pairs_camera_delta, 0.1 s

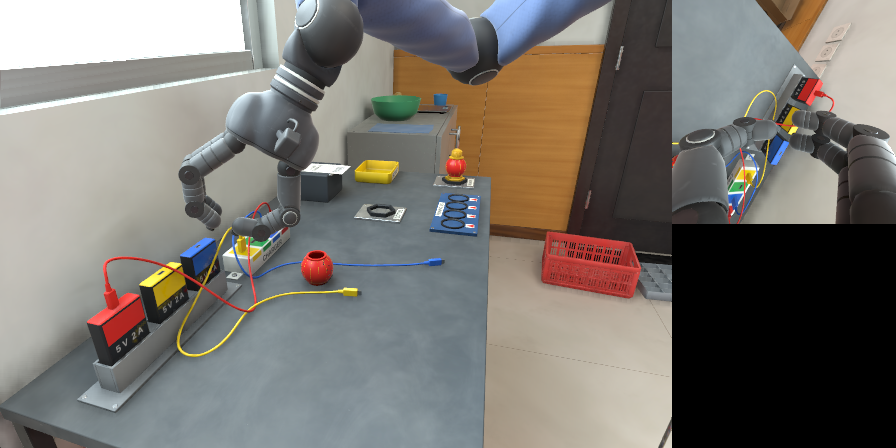R -141 3 530, -51 83 23, -83 -40 -39, 15, tips 0 -20 159, 15 18 160, -15 18 160. Base. Camera 397, -3 -91 -40

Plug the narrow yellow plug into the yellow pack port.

position x=+28 y=-9 z=+17 rotation rx=-13.2 ry=-3.2 rz=-7.5 grip=+1 thumb thumb_x=+0 thumb_y=+0 thumb_z=+0 index index_x=+0 index_y=+0 index_z=+0 middle middle_x=+0 middle_y=+0 middle_z=+0 | base forward=+0 left=+0 turn_left=+0.0
